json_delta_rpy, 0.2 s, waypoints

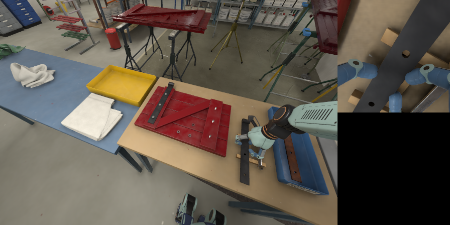R 399 7 10, -1 6 -100, 13 -99 -6, 37, tips 0 -32 136, 19 14 132, -19 14 132. Base. Camera 40 243 582, 52 27 -81, 46 -89 0

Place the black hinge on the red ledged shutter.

{"arm": {"position": {"x": 0.0, "y": 0.1, "z": 2.0}, "rotation": {"roll": -0.1, "pitch": 0.0, "yaw": 0.0}, "grip": 0.14, "thumb": {"thumb_x": 0.0, "thumb_y": 14.9, "thumb_z": -9.0}, "index": {"index_x": -5.8, "index_y": -9.0, "index_z": -5.0}, "middle": {"middle_x": 5.4, "middle_y": -9.0, "middle_z": -5.3}}, "base": {"forward": -0.1, "left": 0.0, "turn_left": 0.0}}
